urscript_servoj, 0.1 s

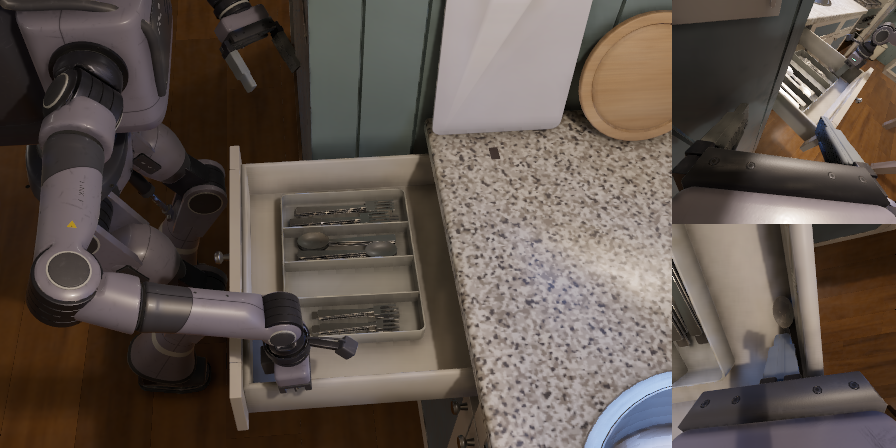R joints -49 86 27 95 -97 61 4, 345 -558 775, 12 -3 -99, 0 -100 3, 0. L joints 45 33 -66 143 28 -68 -133, 324 -17 947, 46 -73 -51, -79 -60 14, 94. Torso joints 333. Camera 348 -1100 1935, 5 59 -80, 100 -8 1
servoj([-0.8631, 1.5069, 0.4665, 1.6550, -1.6890, 1.0597, 0.0767]) # right
rq_move(255) # right
servoj([0.7886, 0.5709, -1.1549, 2.5024, 0.4864, -1.1822, -2.3288]) # left
rq_move(0) # left
set_torso([0.333])

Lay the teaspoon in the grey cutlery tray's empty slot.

servoj([-0.8674, 1.5250, 0.4526, 1.6597, -1.6830, 1.0430, 0.0941]) # right
rq_move(254) # right
servoj([0.7893, 0.5703, -1.1548, 2.5012, 0.4872, -1.1821, -2.3290]) # left
